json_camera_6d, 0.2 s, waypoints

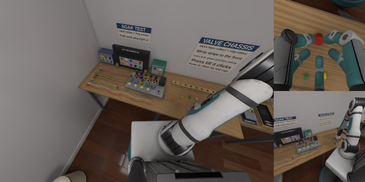R 498 193 796, -1 54 84, -55 -70 45, 37, tips 0 -27 146, 26 -8 147, 16 21 146, -16 21 146, -26 -8 146. Base. Camera 858, 0 -55 -84
{"arm": {"position": [0.498, 0.193, 0.796], "rotation": [-0.835, 0.456, -0.306, -0.550, -0.704, 0.450], "gripper": 0.037, "thumb": [0.000, -0.027, 0.146], "index": [0.026, -0.008, 0.147], "middle": [0.016, 0.021, 0.146], "ring": [-0.016, 0.021, 0.146], "little": [-0.026, -0.008, 0.146]}, "base": [0.000, 0.000, 0.000]}

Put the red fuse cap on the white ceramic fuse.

{"arm": {"position": [0.498, 0.199, 0.826], "rotation": [-0.835, 0.457, -0.307, -0.550, -0.703, 0.450], "gripper": 0.037, "thumb": [0.000, -0.027, 0.146], "index": [0.025, -0.008, 0.147], "middle": [0.016, 0.021, 0.147], "ring": [-0.015, 0.021, 0.146], "little": [-0.025, -0.008, 0.146]}, "base": [0.000, 0.000, 0.000]}
